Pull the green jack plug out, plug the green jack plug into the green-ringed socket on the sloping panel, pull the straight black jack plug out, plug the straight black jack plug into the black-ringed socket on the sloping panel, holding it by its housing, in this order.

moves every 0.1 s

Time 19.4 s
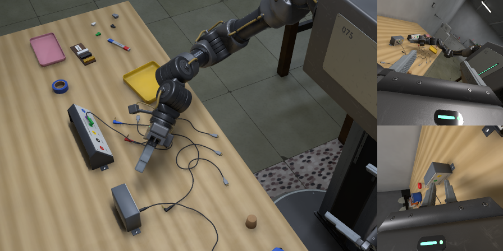C549 R465761431457551425481576563021e517744542 L572695375435507576567457561110e674722326

R521506458502497515500
R516507463502498511500
R510507471501499507500
R505507479
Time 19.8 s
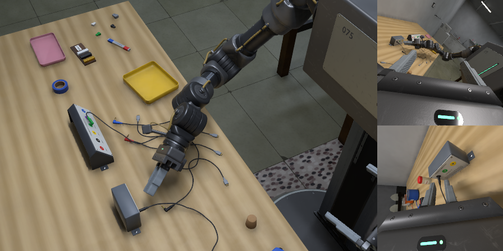C549 R471764417452546425468571563021e523752530 L573695375435507576567457561110e674722326

R502505488
hold
R500501500
hold
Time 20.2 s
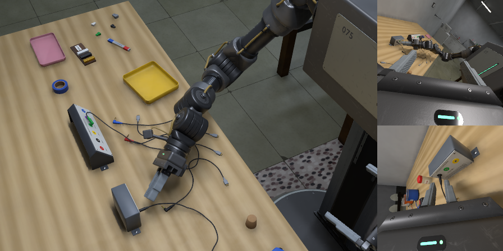C549 R471765415452546425468571563021e524754527 L572695375435507576567457561110e674722326

hold
R497502496
R495505492
R494506489
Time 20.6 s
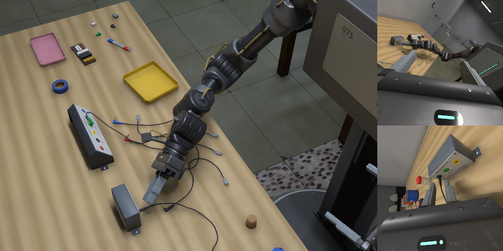C549 R470766413452546425469571563021e524754525 L572695375435507576567457561110e674722326

R493506490
R494505491
R495504493
R496503495
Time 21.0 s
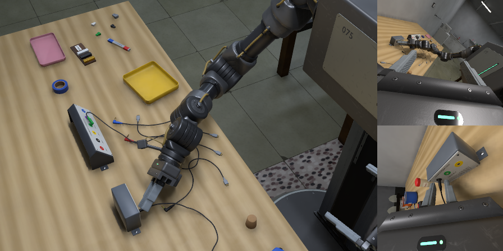C549 R468768409452546425468571563021e523754521 L572695375435507576567457561110e674722326

R498502496
hold
hold
hold
R500500500500500500491
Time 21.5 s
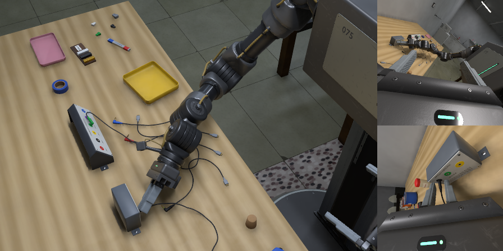C549 R467769408452546425468571563021e523754520 L572695375435507576567457561110e674722326

hold
hold
hold
R499500500500500500487
